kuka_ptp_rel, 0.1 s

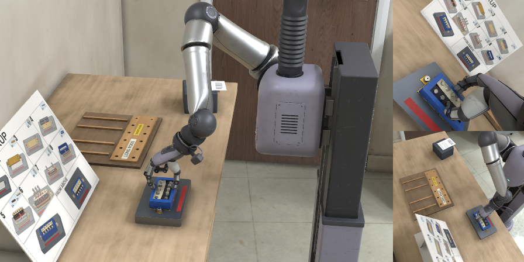R joints 131 -8 62 118 80 63 -52, 355 138 911, 0 0 -100, 100 -1 0, 40, tips 12 13 104, 20 65 105, 5 66 105, -9 34 55. Torso joints 736. Base. Camera 120 1548 1809, 9 -88 -46, -99 -11 1

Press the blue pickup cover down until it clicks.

PTP_REL {A1 -0.23, A2 -0.15, A3 -0.27, A4 -0.07, A5 -0.30, A6 -0.12, A7 0.21}
